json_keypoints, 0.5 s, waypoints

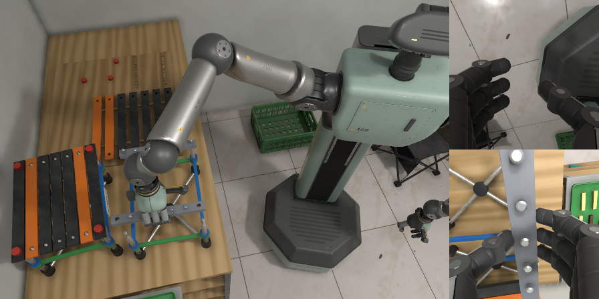R 464 -619 1134, 2 1 -100, 95 32 3, 19, tips 0 -18 143, 23 19 146, 0 19 146, -23 19 146. L 153 352 536, 0 0 -100, 0 -100 0, 30, tips 0 25 145, 23 -23 146, 0 -23 146, -23 -23 146. Base. Camera 812 -378 2050, -53 -8 -84, -15 99 0
{"right": {"points": [461.4, -620.3, 1253.9, 445.6, -625.2, 1133.4, 482.9, -612.5, 1134.4], "thumb": [0.0, -18.4, 143.1], "index": [23.0, 18.5, 145.8], "middle": [0.0, 18.7, 145.8], "ring": [-23.0, 18.7, 145.8]}, "left": {"points": [152.8, 352.3, 655.6, 153.4, 327.4, 535.6, 153.3, 377.5, 535.7], "thumb": [0.0, 24.7, 144.8], "index": [23.0, -23.1, 146.3], "middle": [0.0, -23.1, 146.3], "ring": [-23.0, -23.1, 146.3]}, "base": [0.0, 0.0, 0.000]}

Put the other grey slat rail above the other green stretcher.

{"right": {"points": [463.0, -615.9, 1256.1, 454.0, -619.0, 1135.8, 477.4, -611.0, 1136.4], "thumb": [0.0, 12.7, 126.0], "index": [23.0, -2.3, 137.7], "middle": [0.0, -1.2, 137.7], "ring": [-23.0, -2.1, 137.8]}, "left": {"points": [153.4, 354.4, 654.2, 154.0, 329.4, 534.2, 153.9, 379.4, 534.2], "thumb": [0.0, 24.4, 144.2], "index": [23.0, -23.2, 146.2], "middle": [0.0, -23.2, 146.2], "ring": [-23.0, -23.2, 146.2]}, "base": [0.3, 0.7, 0.001]}
